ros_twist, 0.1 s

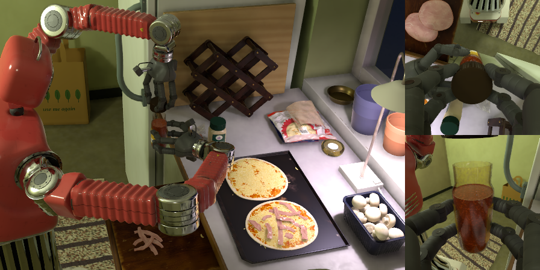R 468 -126 994, -29 95 -13, 96 29 0, 42, tips 18 -28 146, 18 30 146, -18 29 146, -18 -26 146. L 465 -115 1103, -8 0 -100, 3 100 0, 29, tips 20 21 145, 18 -24 145, -18 -24 146, -18 23 146. Camera -216 -1250 1966, 48 64 -59, 82 -57 5

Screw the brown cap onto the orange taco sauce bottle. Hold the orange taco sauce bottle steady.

right_twist: {linear: {x: 0.000, y: 0.000, z: 0.000}, angular: {x: 0.00, y: 0.00, z: 0.00}}
right_gripper: {position: 0.027}
right_thumb: {thumb_x: 0.000, thumb_y: 0.000, thumb_z: 0.000}
right_index: {index_x: 0.000, index_y: 0.000, index_z: 0.000}
right_middle: {middle_x: 0.000, middle_y: 0.000, middle_z: 0.000}
right_ring: {ring_x: 0.000, ring_y: 0.000, ring_z: 0.000}
left_twist: {linear: {x: 0.000, y: 0.001, z: -0.004}, angular: {x: 0.00, y: 0.01, z: 0.06}}
left_gripper: {position: 0.014}
left_thumb: {thumb_x: 0.000, thumb_y: 0.000, thumb_z: 0.000}
left_index: {index_x: 0.000, index_y: 0.000, index_z: 0.000}
left_middle: {middle_x: 0.000, middle_y: 0.000, middle_z: 0.000}
left_ring: {ring_x: 0.000, ring_y: 0.000, ring_z: 0.000}
